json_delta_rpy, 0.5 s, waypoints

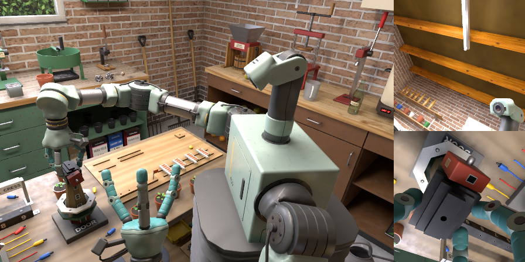R 617 -222 249, 3 8 -100, 80 60 7, 47, tips 0 -50 146, 18 13 149, -18 12 147. L 340 117 474, 5 -56 83, -6 82 56, 142, tips 0 82 147, 71 -41 147, -71 -41 147. Base. Camera 304 562 813, -13 -87 -48, -99 12 5

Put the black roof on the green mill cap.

{"right": {"position": {"x": -1.0, "y": -0.7, "z": -0.9}, "grip": 0.38, "thumb": {"thumb_x": 0.0, "thumb_y": -3.7, "thumb_z": 0.1}, "index": {"index_x": 3.5, "index_y": 2.0, "index_z": 0.1}, "middle": {"middle_x": -3.5, "middle_y": 2.3, "middle_z": 0.2}}, "left": {"position": {"x": 0.0, "y": 0.1, "z": 0.0}, "rotation": {"roll": 0.1, "pitch": -0.1, "yaw": 0.0}}, "base": {"forward": 0.1, "left": 0.1, "turn_left": 0.0}}
